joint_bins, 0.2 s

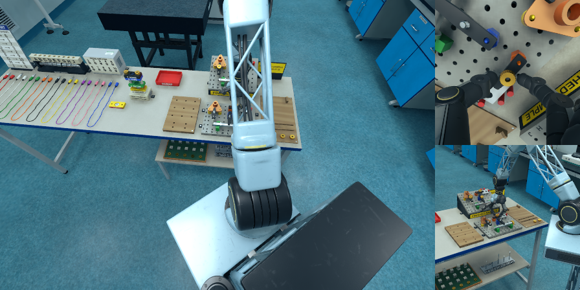R joints 24 43 -12 108 15 31 -43, 588 -355 70, 0 -1 -100, 100 -7 0, 30, tips 0 -28 176, 30 124 157, 0 26 178, -30 125 157. Torso joints 626. Camera -3 165 877, 44 -29 -85, -55 -83 0

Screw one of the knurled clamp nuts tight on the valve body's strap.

128 128 128 128 128 128 128 34 128 130 128 128 128 128 128 126 128 128 128 128 128
